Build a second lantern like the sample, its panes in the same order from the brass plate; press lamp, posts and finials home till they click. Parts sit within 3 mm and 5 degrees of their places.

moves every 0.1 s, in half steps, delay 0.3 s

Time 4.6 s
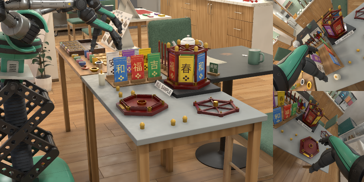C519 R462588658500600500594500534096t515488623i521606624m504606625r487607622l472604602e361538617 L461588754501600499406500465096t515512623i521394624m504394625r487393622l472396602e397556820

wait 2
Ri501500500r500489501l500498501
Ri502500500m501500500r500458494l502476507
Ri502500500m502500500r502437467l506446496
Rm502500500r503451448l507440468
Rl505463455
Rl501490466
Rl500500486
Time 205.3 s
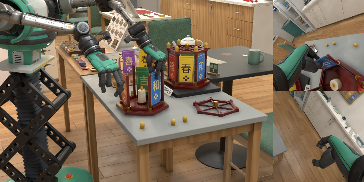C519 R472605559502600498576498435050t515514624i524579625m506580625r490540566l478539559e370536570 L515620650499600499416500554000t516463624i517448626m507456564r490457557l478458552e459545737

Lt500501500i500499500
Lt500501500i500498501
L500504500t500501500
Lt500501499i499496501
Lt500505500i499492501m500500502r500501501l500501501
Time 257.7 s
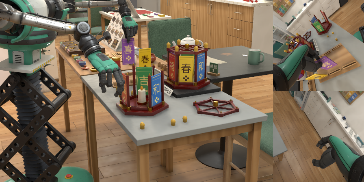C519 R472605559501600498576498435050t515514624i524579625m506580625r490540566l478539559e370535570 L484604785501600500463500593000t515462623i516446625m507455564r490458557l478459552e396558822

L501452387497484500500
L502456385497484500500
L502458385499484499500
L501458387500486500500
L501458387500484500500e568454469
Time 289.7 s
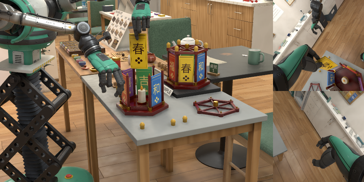C519 R472605559501600498576498435050t515514624i524579625m506580625r490540566l478539559e370536570 L497574643500600499516501599000t515462624i516446626m506456564r490457556l478458552e456533735

hold
L497502503497498500500e501494510
L496508507493496501500e503494525
L494514508491494503500e505500531
L496522507491494503500
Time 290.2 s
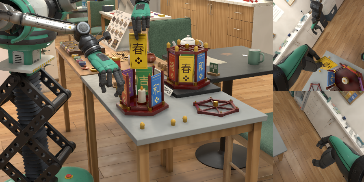C519 R472605559501600499576498435050t515514624i524579625m506580625r490540566l478539559e370536570 L497574643500600498516502599000t515462624i516446626m506456564r490457556l478458552e456533735

L499524501
L499536501497498500500
L499550499
L497564500
L499586501e508538503
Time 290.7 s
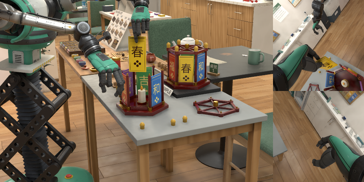C519 R472605559501600499576498435050t515514624i524579625m506580625r490540566l478539559e370535570 L496577644499600493512507599000t515462624i516446626m506456564r490457556l478458552e457533741

L499598501e507540501
L500600500e506544497
L499592499e504544496
L500574500e501538499
L499556501e503530494
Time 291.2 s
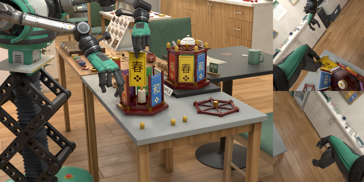C519 R472605559501600498576498435050t515514624i524579625m506580625r490540566l478539559e370535570 L496596644499600492511508599000t515462624i516446626m506456564r490457556l478458552e459541742

L499536501e501522499
L499524501e501512496
L500512500
hold
hold
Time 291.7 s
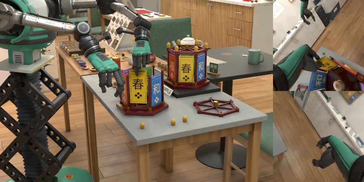C519 R472605559501600499576498435050t515514624i524579625m506580625r490540566l478539559e370536570 L496613644499600492511508599000t515462624i516446626m506456564r490457556l478458552e460550741

hold
hold
L501500499
L503500497
hold
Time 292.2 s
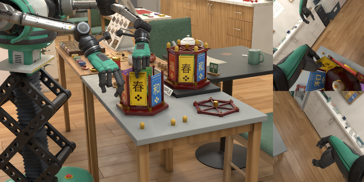C519 R472605559501600499576498435050t515514624i524579625m506580625r490540566l478539559e370536570 L496615643499600492511508599000t515462624i516446626m506456564r490457556l478458552e460551741

hold
hold
hold
hold
L501500501
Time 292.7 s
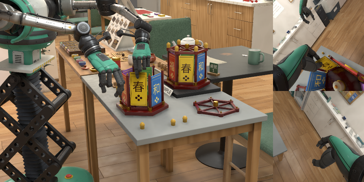C519 R472605559501600499576498435050t515514624i524579625m506580625r490540566l478539559e370536570 L496615643499600492511508599000t515462624i516446626m506456564r490457556l478458552e460551740

L503502500
L503504500
L500504500
L499506501
L499508501
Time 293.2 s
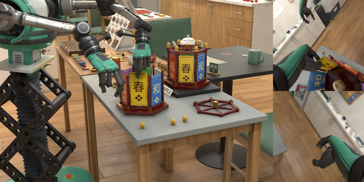C519 R472605559501600499576498435050t515514624i524579625m506580625r490540566l478539559e370535570 L496615643499600492511508599000t515462624i516446626m506456564r490457556l478458552e460551740

L500512500
L500512500
L500510500
L500506500t502493498
hold
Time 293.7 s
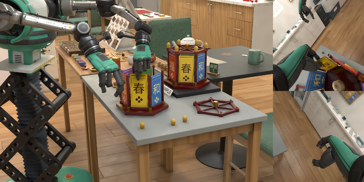C519 R472605559501600498576498435050t515514624i524579625m506580625r490540566l478539559e370535570 L497617643499600492511508599000t515462624i516446626m506456564r490457556l478458552e460553740

L499500501
hold
hold
L500500500
hold
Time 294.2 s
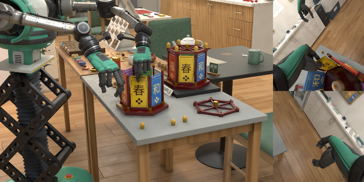C519 R472605559501600499576498435050t515514624i524579625m506580625r490540566l478539559e370536570 L497619643499600492511508599000t515462624i516446626m506456564r490457556l478458552e460554739

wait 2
L500502500500496500500
L500506500500494500500
L499508501500494500500
L499506501
hold
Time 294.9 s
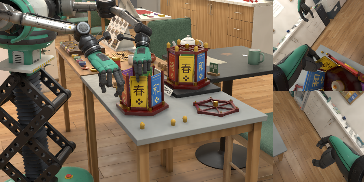C519 R472605559501600499576498435050t515514624i524579625m506580625r490540566l478539559e370536570 L497619643499600492510508599000t515462624i516446626m506456564r490457556l478458552e460554739

Lt501495498i501505498
L500500500t500498499i500502499
Lt500501500i500499500
Lt500501500i500499500
Lt501502500i500498500
Lt500502500i499497500
Lt500503500i499496500
Li500496500m500501503r500502502l500501502
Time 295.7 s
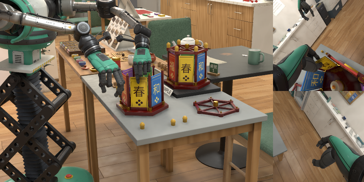C519 R472605559501600499576498435050t515514624i524579625m506580625r490540566l478539559e370535570 L497621643499600492508508599000t515463624i516445626m506456564r490457556l478458552e460554740

Lt500501500i500497500m500501505r500501504l500502504
Lm500500504r500501503l500500503
Lm500502504r500503504l501501504
Lm500502504r500501505l501501504
hold
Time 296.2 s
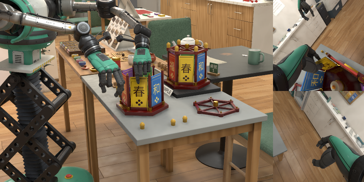C519 R472605559501600499576498435050t515514624i524579625m506580625r490540566l478539559e370536570 L497621643499600492508508599003t515467624i516441625m507456565r490458558l478459553e460554740

Lm500500502r500499503
Ll500500501
Lm500499501
Lm500499501
L500500503
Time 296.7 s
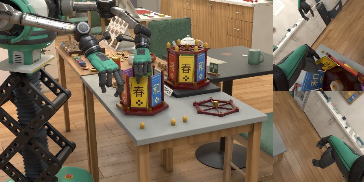C519 R472605559501600499576498435050t515514624i524579625m506580625r490540566l478539559e370536570 L497621643499600492508508599003t515467624i516440625m507458572r490460565l479461559e460554740

Lm500499501
hold
Lm499499501
hold
L497498500
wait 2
L500500500
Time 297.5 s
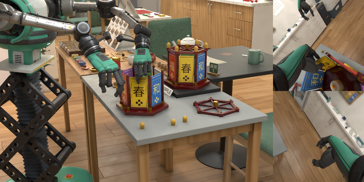C519 R472605559501600499576498435050t515514624i524579625m506580625r490540566l478539559e370536570 L497621644499600492508508599003t515467624i516440625m506457574r490459566l478461560e460554740

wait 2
L500480500t500506500i499494500
L500460500t500511500i499489500
L501440504e500464511
L499438513e501460516
L501446538e501462538
L501460564503500500500
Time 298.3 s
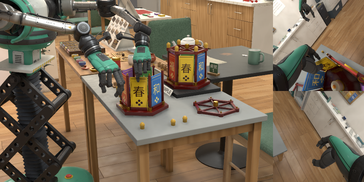C519 R472605559501600499576498435050t515514624i524579625m506580625r490540566l478539559e370536570 L496617643499600492508508599011t515472624i515435625m506456574r490459566l478461560e460552741

L502470591506500500500
L502474607
L504478617504500501500e485478593
L501482620506500503500e478480592
L499482619507500501500e473484589
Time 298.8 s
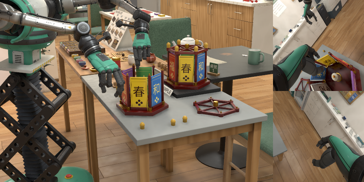C519 R472605559501600499576498435050t515514624i524579625m506580625r490540566l478539559e370535570 L497605655500600494508506599020t515477624i515429626m506456574r490459566l478461560e460543752

L501486620e470492586
L502486619504502501500
L502484616504502501500
L502484605
L501486589503500500500e467498555
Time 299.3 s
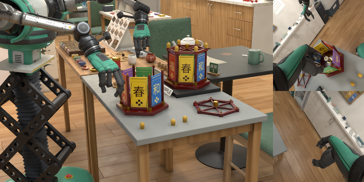C519 R472605559501600499576498435050t515514624i524579625m506580625r490540566l478539559e370535570 L497601684500600497507503600020t515477624i515429626m506456574r490459566l478461560e454539776

L500490565
L501492541
L503496520
hold
hold
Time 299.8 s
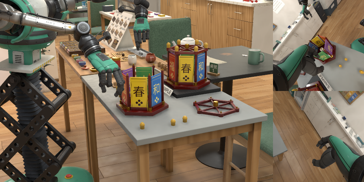C519 R472605559501600499576498435050t515514624i524579625m506580625r490540566l478539559e370536570 L498597708501600499508501600020t515477624i515429626m506456574r490459566l478461560e445540792

hold
hold
B500498502
B501492509
B501484520
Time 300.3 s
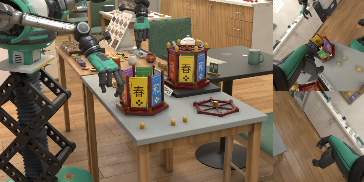C519 R472605559501600499576498435050t515514624i524579625m506580625r490540566l478539559e370536570 L498597711500600500508500600020t515477624i515429626m506456574r490459566l478461560e445540793

B502475531
B502467541
B503459550
B504453559
B505447566
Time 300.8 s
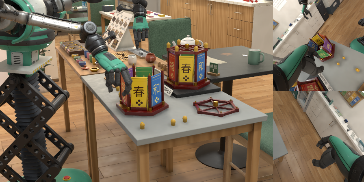C519 R480604559502600498580498440050t515514624i524579625m506580625r490540566l478539559e375536564 L496597712500600499502501600020t515477624i515429626m506456574r490459566l478461560e439540791

B506442572
L501500499 B507439577
B507437580
B507436580
B507436579
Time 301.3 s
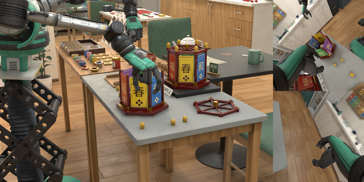C519 R506604561502600499591498458050t515514624i524579625m506580625r490540566l478539559e401536544 L489597714500600500480501598020t515477624i515429626m506456574r490459566l478461560e417540780

B507438577
B506442573
B505446567
B504452560
B503458553
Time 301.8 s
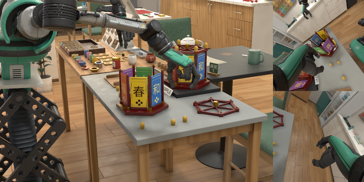C519 R537605572502600500599498485050t515514624i524579625m506580625r490540566l478539559e441536528 L479597714500600500454500589020t515477624i515429626m506456574r490459566l478461560e392540758

B503465543
B502473533
B501482522
B500492511
hold
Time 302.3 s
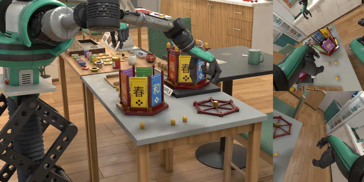C519 R555605583502600500600498502050t515514624i524579625m506580625r490540566l478539559e472536523 L473597713500600500439500579020t515477624i515429626m506456574r490459566l478461560e378540739

hold
hold
hold
hold
hold
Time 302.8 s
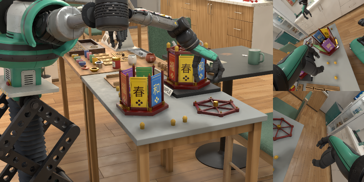C519 R559604587502600500600498506050t515514624i524579625m506580625r490540566l478539559e479536522 L471597713500600500436501577020t515477624i515429626m506456574r490459566l478461560e376540735

hold
hold
L500500500
R500498500 L501506499e499530504
Re497516494 L501514499e497558508
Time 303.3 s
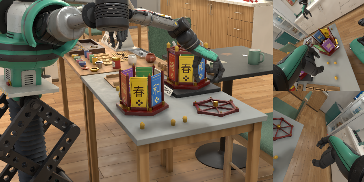C519 R559605586502600500600498506050t515514624i524579625m506580625r490540566l478539559e479536522 L472597713500600500436500577020t515477624i515429626m506456574r490459566l478461560e376540735

R500498500e497530491 L500524500e499576510
Re496538490 L499526501e500576508
Re496546490 L500534500e501580510
R500498500e497554491 L500540500499500501500e503584509
Re499562490 L500542500e504586507
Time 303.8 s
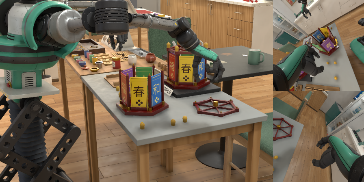C519 R559604586502600500600498506050t515514624i524579625m506580625r490540566l478539559e478539521 L472600713500600500436500577020t515477624i515429626m506456574r490459566l478461560e376549736

Re500562492 L500540500e503582506
Re501560496 L499542499e506580506
Re503564497 L500542497e506580506
R500498500e506566500 L501542499e507580507
Re507564501 L501536499e508576506
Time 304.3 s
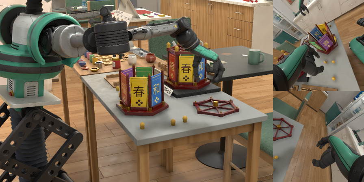C519 R559605586502600500600498506050t515514624i524579625m506580625r490540566l478539559e478552519 L472610713500600499436500577020t515477624i515429626m506456574r490459566l478461560e376570738

R501500499e508554503 L500532500e507570504
Re506542503 L499522499e507558501
R499500499e506528503 L499516499e507548499
Re504516501 L499510499501500499500e506540497
L499504499e507530496
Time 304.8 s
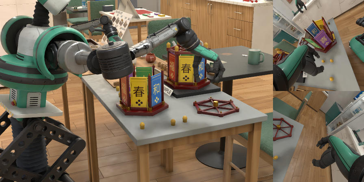C519 R559605586502600500600498506050t515514624i524579625m506580625r490540566l478539559e479569519 L472620713500600499436500577020t515477624i515429626m506456574r490459566l478461560e378589739

hold
hold
hold
hold
hold
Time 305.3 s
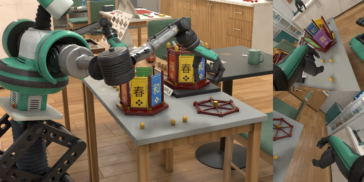C519 R559604586502600500600498506050t515514624i524579625m506580625r490540566l478539559e480573519 L472622713501600500436500577020t515477624i515429626m506456574r490459566l478461560e379598739

R503502497
R504502493503502500500 L500500500
R509502486504504501500
R511502480504506501500
R514506477506506503500
R516508479507506504500
R520512480508506506500e503528503 Le500500500
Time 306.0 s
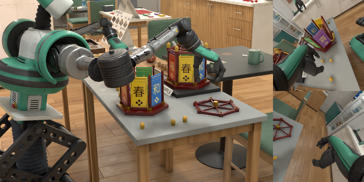C519 R560605585502600501600498505050t515514624i524579625m506580625r490540566l478539559e480575519 L472622713500600500436500577020t515477624i515429626m506456574r490459566l478461560e379598739

R520514486508506506500e508538509
R521516496510502504500e513546513
R521520504510500507500e515546518
R523520517510498507500e522542526
R521512533508494506500e528536534
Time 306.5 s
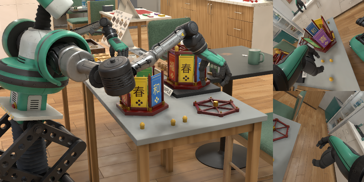C519 R564607580498600508600502500050t515514624i524579625m506580625r490540566l478539559e480582519 L472622713500600500436500577020t515477624i515429626m506456574r490459566l478461560e379598739

R520510545507492504500e532534541
R518500558507488504500e535526547
R517494568503486503500e541514553
R517486576500484500500e542504557
R514476582499482499500e539496560
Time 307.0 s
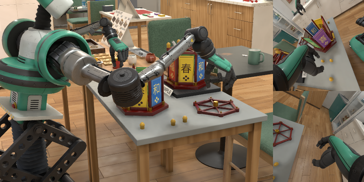C519 R569611586492598516600507504050t515514624i524579625m506580625r490540566l478539559e487592527 L472622713500600500436500577020t515477624i515429626m506456574r490459566l478461560e379598739

R509464583497482497500e538486561
R505456579494482494500e535478558
R502454574492484491500e531472554
R502448568492484491500e525468551
R500446562490486490500e520462545
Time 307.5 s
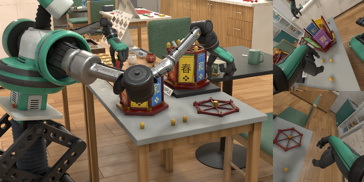C519 R573607605489598515598509518050t515514624i524579625m506580625r490540566l478539559e497593541 L472621713500600500436500577020t515477624i515429626m506456574r490459566l478461560e379598739

R498448552490488490500e517464543
R498452544492490489500e513468535
R497458534493492490500e510474530
R497466525494494491500e506476520
R497476517496496496500e503482514
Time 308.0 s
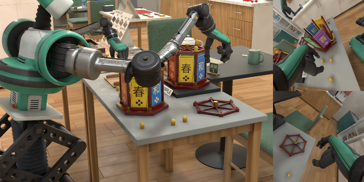C519 R574594621494600505595504530050t515514624i524579625m506580625r490540566l478539559e503584554 L472622713500600500436500577020t515477624i515429626m506456574r490459566l478461560e379598739

R499486510497498497500
R499494504
hold
hold
R503516509t500503500i500497500m501497500
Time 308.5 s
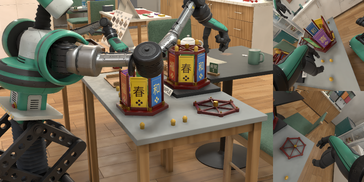C519 R573587627500600500594500534050t515514624i524579625m506580625r490540566l478539559e505579559 L472622713500600500436500577020t515477624i515429626m506456574r490459566l478461560e379598739

R507536518t500505500i500495500m501495500
R510562533i500495500m500495500
R514578543t500504500i500495500m500495500
R517592551t500504500m500496500
R517598554t500499500i500500501m500499500
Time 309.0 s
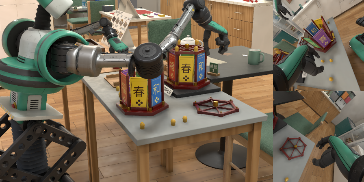C519 R574591629500600500594500534044t515517624i524576625m507576625r490540566l478539559e505580560 L472622713500600500436500577020t515477624i515429626m506456574r490459566l478461560e379598739

R517602557t500506499i500497499m500497499r500500499l501500499e503530534
R517604557t500501500i500499500m500499500r500500501l501500500
R518602555501500499500t500503500i500497500m500498500r499500500
R518600552t501508499i499495499m500496499r500500498l500501498
R517590545t500500501i500501500m500501500r501500500l500500501
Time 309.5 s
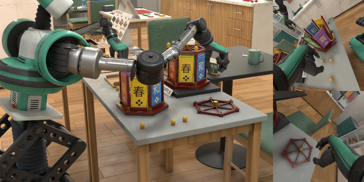C519 R579615642500600499594500534034t515522624i524571625m506571625r490540565l479539559e506588567 L472622713500600500436500577020t515477624i515429626m506456574r490459566l478461560e379598739

R513578538r500500501l500500501
R507558524501500499500
R503538511t500498500i500501500
R500518500
hold
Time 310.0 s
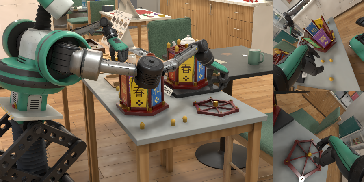C519 R583636653500600500594500534031t515524624i524571625m506570625r491540566l479539559e505596579 L472622713500600500436500577020t515477624i515429626m506456574r490459566l478461560e379598739

hold
hold
hold
R499516499
R499532499
R499550499
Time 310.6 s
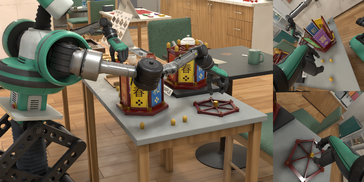C519 R583641655500600500594500534034t515522624i524571625m506571625r490540566l479539560e505598581 L472622713500600500436500577020t515477624i515429626m506456574r490459566l478461560e379598739

R500554500
R499548499e496510504
R499532499
R500512500
hold
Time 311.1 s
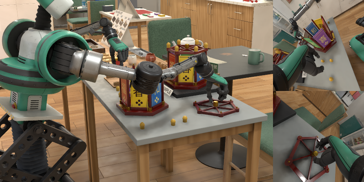C519 R583651654500600500594500534034t515522624i524571625m506571625r490540566l479539560e504601581 L472622713500600500436500577020t515477624i515429626m506456574r490459566l478461560e379598739

R500500500
Rt500503500i500498500m500498500
Rt500505500i500496500m500496500
Rt500505500i500496500m500495500
Rt500505500i500496500m500495500
Rt500504500i500496500m500495500
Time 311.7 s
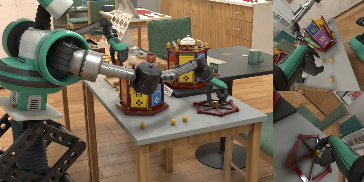C519 R583654654500600500594500534033t515523624i524571625m506571625r490540566l479539560e503602581 L472622713500600500436500577020t515477624i515429626m506456574r490459566l478461560e379598739

Rt500504500i500496500m500495500
Rt500504500i500495500m500495500
Rt500499500i500495500m500495500
Ri500495500m499500500
Rt500506499i500499500m500498499
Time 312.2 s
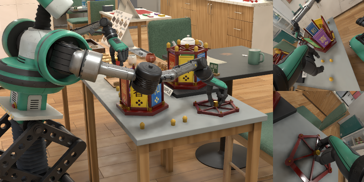C519 R583654654500600500594500534020t515529625i524565625m506564625r490540566l479539560e503602581 L472622713500600500436500577020t515477624i515429626m506456574r490459566l478461560e379598739

Rt501515496i499497499m500496498r500500498l500500498
Rt501518495i499496498m500493497r500500497l501500497
Rt501515495i499494497r500500497
Ri499493498m499492497r500500497l501501497
Rt501514496i499493498r500500497
